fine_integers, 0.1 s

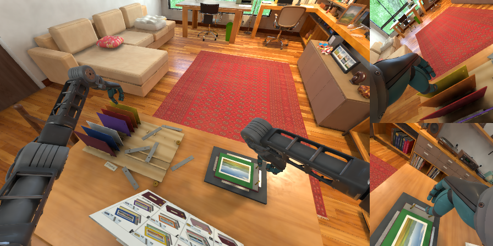R 585 -191 118, 2 0 -100, -5 -100 0, 19, tips 15 30 124, 24 63 125, 7 64 125, -10 40 66. L 669 595 169, -5 -1 -100, -100 0 5, 20, tips 15 -29 124, 24 -64 126, 6 -64 125, -10 -41 66. Base. Camera 233 28 668, 62 24 -75, 36 -93 0
58492,-19058,11799,-31373,779,-239,1856,1507,2986,12396,2361,6329,12521,662,6355,12518,-994,4015,6587,66859,59549,16919,21958,-21900,-410,2015,1503,-2918,12443,2370,-6437,12576,646,-6428,12515,-1000,-4050,6584,0,0,0

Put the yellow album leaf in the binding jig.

58506,-19070,11803,-31373,779,-241,1877,1511,2962,12399,2375,6294,12537,660,6362,12516,-1001,3997,6508,66927,59361,14819,21850,-21977,-422,2018,1501,-2875,12437,2403,-6471,12562,646,-6421,12517,-1002,-4049,6593,-5,0,0
